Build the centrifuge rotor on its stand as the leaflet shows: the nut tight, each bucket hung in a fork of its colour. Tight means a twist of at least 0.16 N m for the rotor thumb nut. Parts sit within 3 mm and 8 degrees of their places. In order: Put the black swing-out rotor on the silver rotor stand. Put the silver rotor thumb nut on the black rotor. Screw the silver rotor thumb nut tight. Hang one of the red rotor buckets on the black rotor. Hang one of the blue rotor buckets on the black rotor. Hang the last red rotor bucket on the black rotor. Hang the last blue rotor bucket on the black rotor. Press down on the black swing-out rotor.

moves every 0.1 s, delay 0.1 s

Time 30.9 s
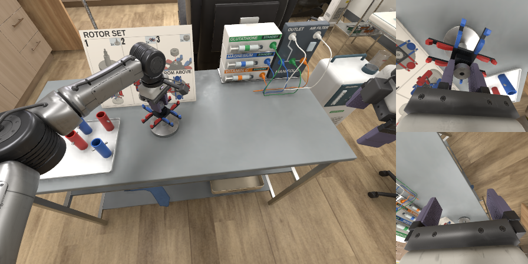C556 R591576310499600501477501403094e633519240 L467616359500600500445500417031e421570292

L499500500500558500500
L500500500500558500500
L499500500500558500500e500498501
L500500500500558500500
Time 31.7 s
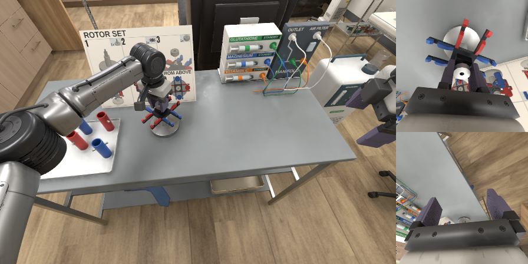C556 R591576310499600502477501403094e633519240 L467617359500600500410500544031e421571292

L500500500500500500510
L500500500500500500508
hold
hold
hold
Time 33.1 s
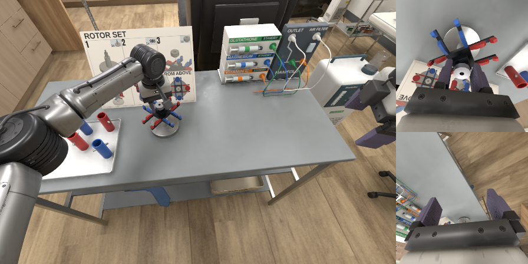C556 R591577310499600501477501403094e634519240 L467617359500600500411500455039e421571292

L500500500500442500500
Re500500500 L500500500500443500500e500499500
L500500500500442500500
L500500500500442500500
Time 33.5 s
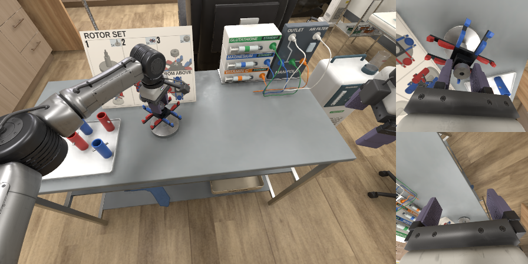C556 R591577310499600501477501403094e633519240 L467617359500600500472500404039e421571292

L500500500500442500500e501500501
L500500500500442500500
L500500500500442500500
L500501500500442500500e500499500
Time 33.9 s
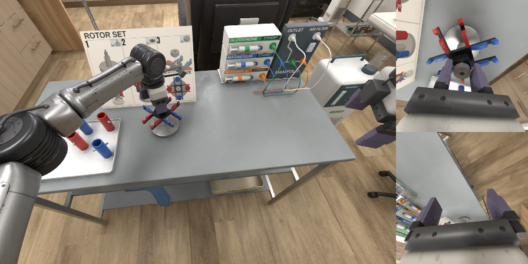C556 R591577310499600502477501403094e633519240 L467617359500600500551500414039e421572292

L500500500500442500500
L500499500500442500500
L500500500500442500500
L500500500500442500500e500499500
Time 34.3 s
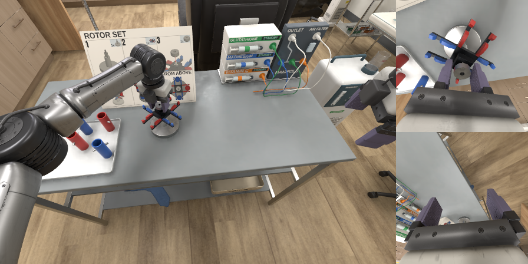C556 R591577310499600501477501403094e633519240 L467617359500600500598500479039e421572291

L500500500500442500500
L500499500500442500500
L500500500500442500500e499498499
L500500500500442500500
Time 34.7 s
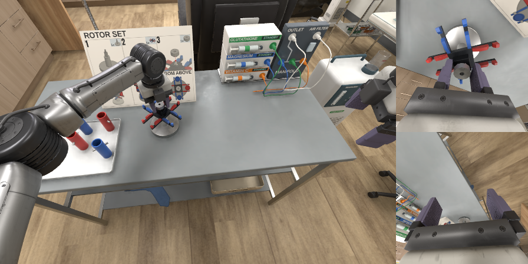C556 R591577310499600501477501403094e633519240 L467617359500600500582500557039e421572292

L500500500500442500500
L500500500500442500500
L500500499500442500500e499499500
L500500500500442500500
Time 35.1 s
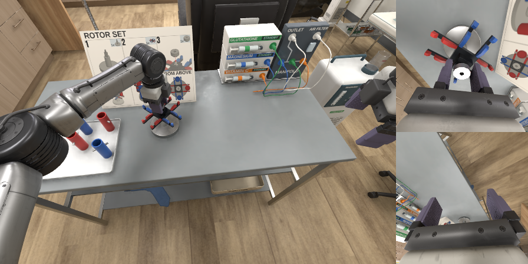C556 R591577310499600502477501403094e633519240 L467617359500600500513500599039e421572292

L500500500500446500500
L500500500500465500500
hold
L500500500500498500500
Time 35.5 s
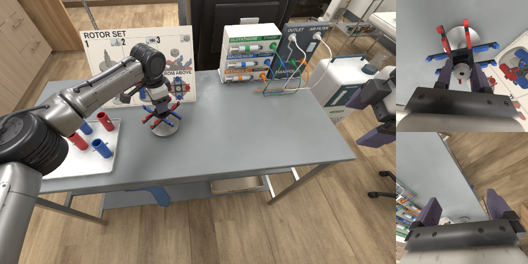C556 R591576310499600501477501403094e633519240 L467617359500600499446501584039e421572292

hold
L500500500500500500489
hold
hold
hold
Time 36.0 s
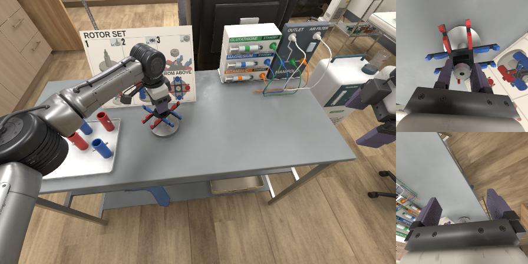C556 R591576310499600502477501403094e633519240 L467617359500600499444500583039e421572292

hold
hold
L500500500500504500500
L500500500500523500496
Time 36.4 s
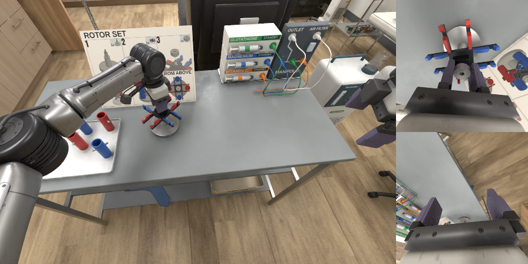C556 R591576310499600502477501403094e633519240 L467617359500600499445500583031e421572292

L500500500500544500500e499497499
L500500500500555500500
L500500500500558500500
L500500500500558500500
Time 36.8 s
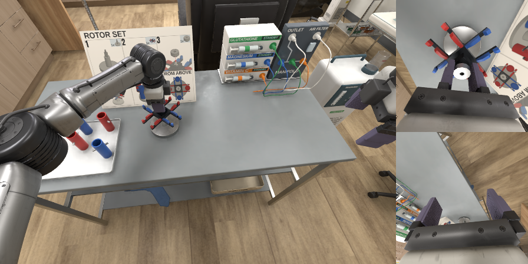C556 R591577310499600502477501403094e633519240 L467617359500600500502500600031e421571292

L500500500500558500500e499500499
L500500500500558499500
L500500500500558499500
L500500500500558500500e499498499
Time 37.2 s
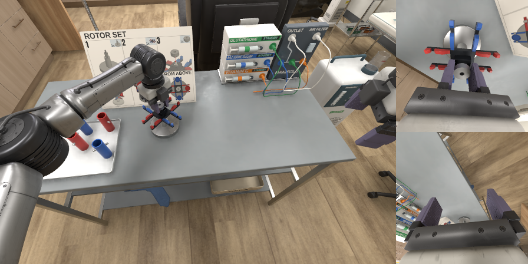C556 R591577310499600502477501403094e633519240 L467617359500600500575500566031e421572292

L500500500500558500500
L500500499500558500500
L500500499500558500500e499498500
L500500499500558500500
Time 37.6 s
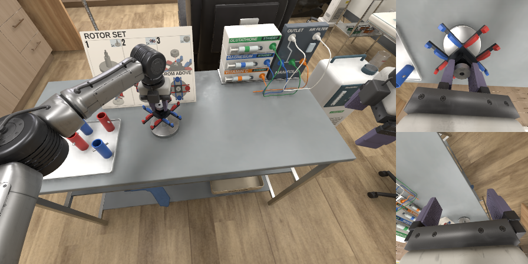C556 R591577310499600502477501403094e633519240 L467617359500600500600500491031e421572291

L500500499500558500500
L500500500500558500500
L499500500500558500500e500497501
L499500500500558500500
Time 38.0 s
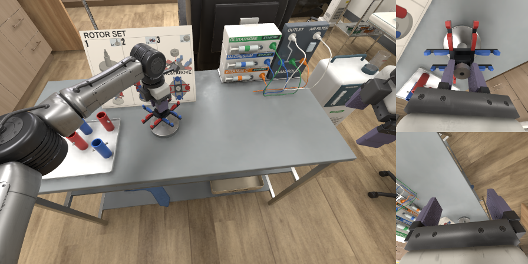C556 R591576310499600501477501403094e633519240 L467617359500600500561500421031e421571292

L499500500500558500500
L499500500500558500500
L499500500500558500500e500498501
L499500500500558500500
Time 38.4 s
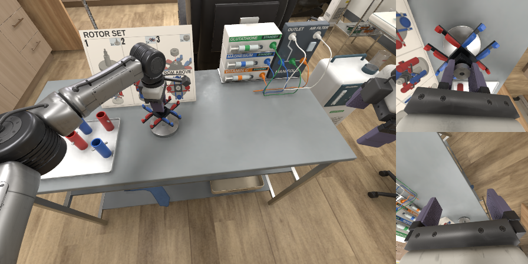C556 R591576310499600502477501403094e633518240 L467616359500600500483500401031e421571292

L499500500500558500500
L499500500500558500500
L499500500500558500500e500500500
L499500500500558500500
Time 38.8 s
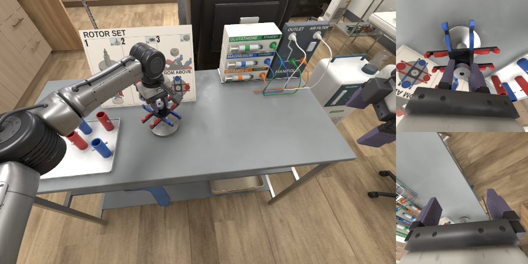C556 R591576310499600502477501403094e633519240 L467617359500600500416500445031e420571291

L500500500500558500500
L500500500500558500500e500499500
L500500500500554500500
L500500500500535500500
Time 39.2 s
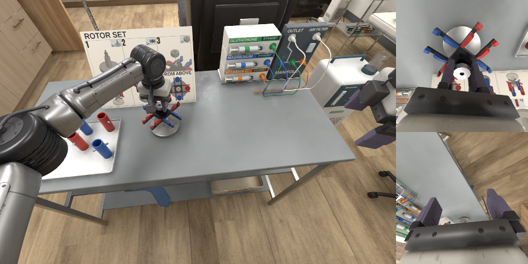C556 R591577310499600501477501403094e633519240 L467617359500600500403500524031e421571291

L500500500500514500500
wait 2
L500500500500500500510
L500500500500500500508
hold
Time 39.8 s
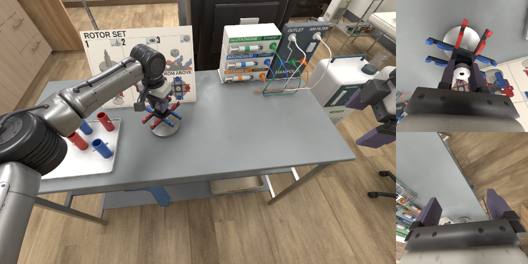C556 R591577310499600502477501403094e633519240 L467617359500600500410500544031e421571292

hold
L500500500500496500500
L500500500500477500500
Re500500500 L500500500500456500500e500498500
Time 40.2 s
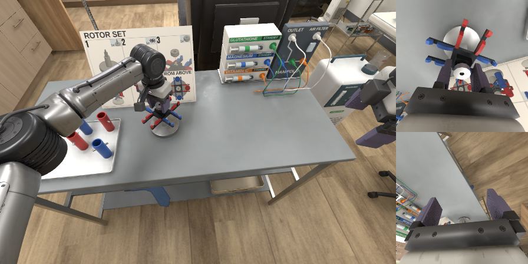C556 R591577310499600501477501403094e633519240 L467617359500600500409500542039e421571291

L500500500500445500500
L500500500500443500500
L500500500500442500500e500501500
L500500500500442500500
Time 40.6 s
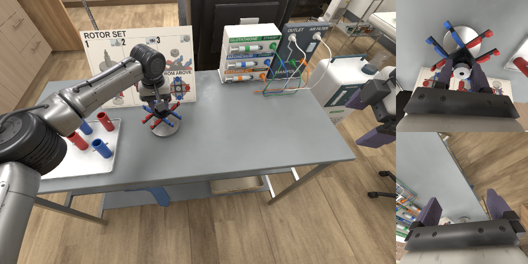C556 R591577310499600502477501403094e633519240 L467617359500600500403500474039e421571291

Re499499500 L500500500500442500500e501498500
L500501500499442500500
L500500500500442500500
L500500500500442500500e500498501
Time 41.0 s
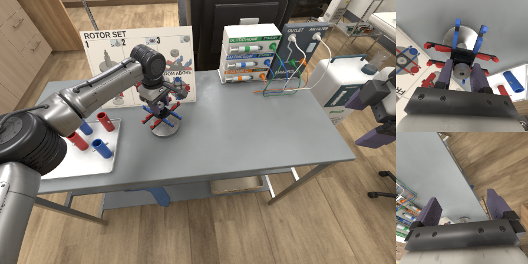C556 R591577310499600501477501403094e633518240 L467618359500600500453500412039e421571291

L500500500500442500500
L499499500500442500500
L500499500500442500500
L500500500500442500500
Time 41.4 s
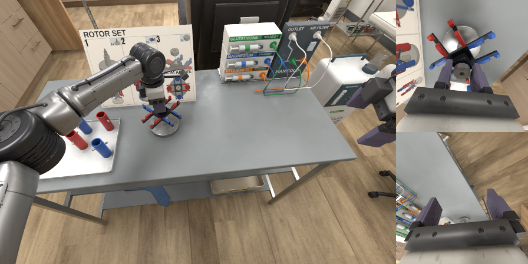C556 R591576310499600502477501403094e633518240 L467616359500600500533500406039e421570291

L500500500500442500500e501499501
L500500500499442500500
L500500500500442500500
L500501500500442500500e500501500
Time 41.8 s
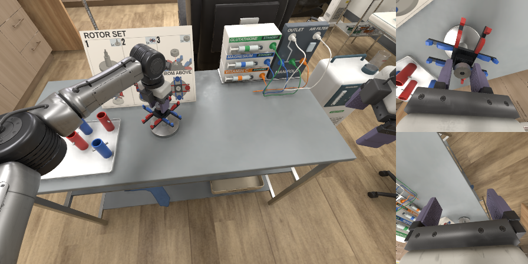C556 R591577310499600502477501403094e633518240 L467617359500600500592500460039e421571292

Re502503500 L500500499500443500500
L500500500500443500500e500499500
L500500500500442500500
L500499500500442500500
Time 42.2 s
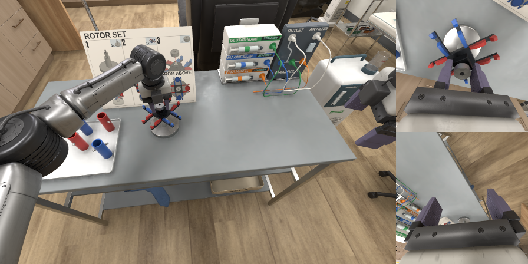C556 R591577310499600501477501403094e634519240 L467618359500600500592500540039e421572291

Re499500500 L500501500500442500500e500500500
L500500500500442500500
L500499500500442500500
Re499500500 L500500500500442500500e500500500
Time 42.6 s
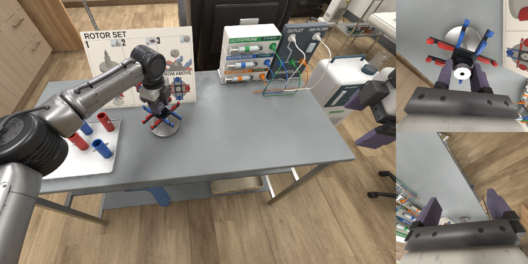C556 R591577310499600501477501403094e634519241 L467618359500600500533500594039e421572292

L500500500500442500500
L500500500500446500500
L500500500500465500500
L500500500500486500500
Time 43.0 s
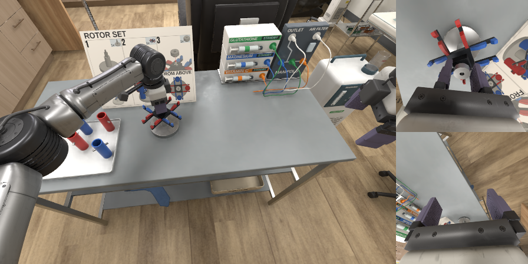C556 R591577310499600501477501403094e633519240 L467617359500600500455500589039e421572291

hold
L500500500500500500500
hold
L500500500500500500489
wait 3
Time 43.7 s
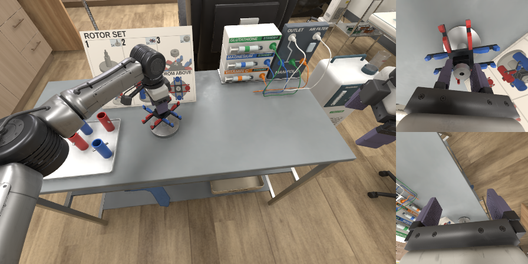C556 R591577310499600502477501403094e633519240 L467617359500600500444500583039e421573291

hold
hold
L500500500500504500500
L500500500500523500500e500498500
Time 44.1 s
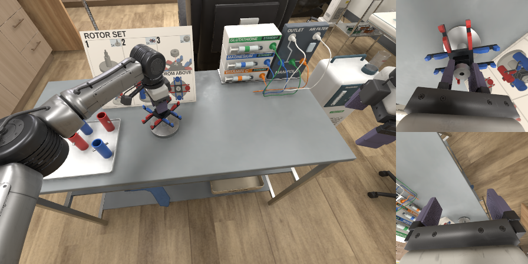C556 R591577310499600502477501403094e633519240 L467617359500600500444500583031e421573291

L500500500500544500500
L500500500500555500500
L500500500500557500500e500498500
L500500500500558500500
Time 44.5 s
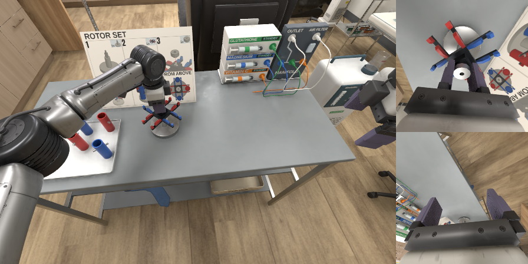C556 R591577310499600502477501403094e633519240 L467618359500600500491500600031e421573291

L500500500500558500500
L500500500500558500500
L500500500500558500500e499498499
L500500499500558500500
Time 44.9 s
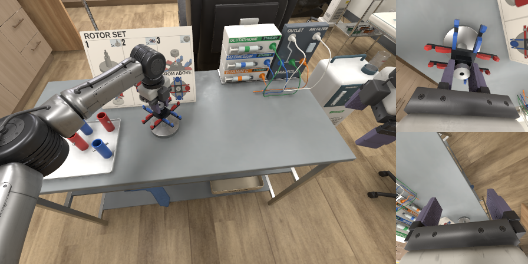C556 R591577310499600501477501403094e633519240 L467618359500600500567500574031e421572292

L500500499500558500500
L500500499500558500500e499498500
L500500499500558500500
L500500499500558500500
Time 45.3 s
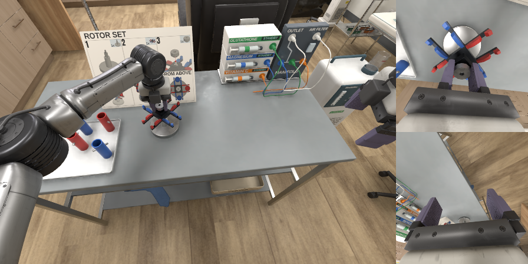C556 R591577310499600502477501403094e633519240 L467618359500600500600500501031e421572291

L500500499499558500500
L499500499499558500500e500498500
L499500500500558500500
L499500500500558500500
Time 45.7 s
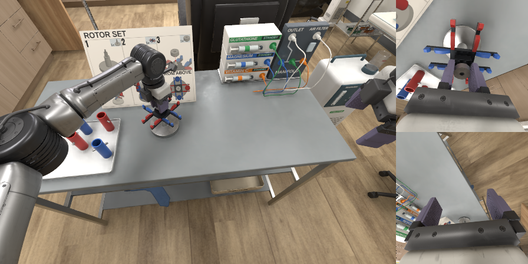C556 R591576310499600502477501403094e633519240 L467617359500600500569500428031e421571292

L499500500500558500500
L499500500500558500500e500497501
L499500500500558500500
L499500500500558500500
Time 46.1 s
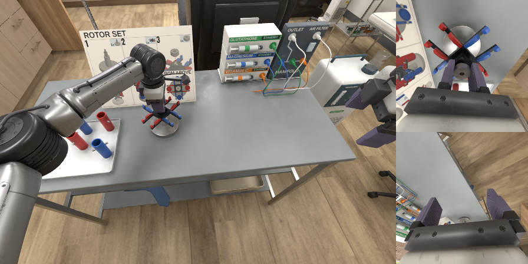C556 R591576310499600501477501403094e633519240 L467617359500600500494500400031e421571292

L499500500500558500500
L500500500500558500500e500498500
L500500500500558500500
L500500500500558500500
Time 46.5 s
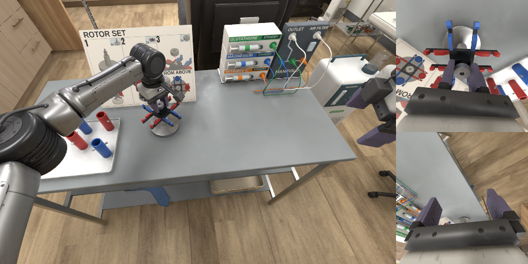C556 R591576310499600502477501403094e633518240 L467617359500600500423500437031e421571292

L500500500500558500500
L500500500500558500500e500498500
L500500500500555500500
L500500500500535500500
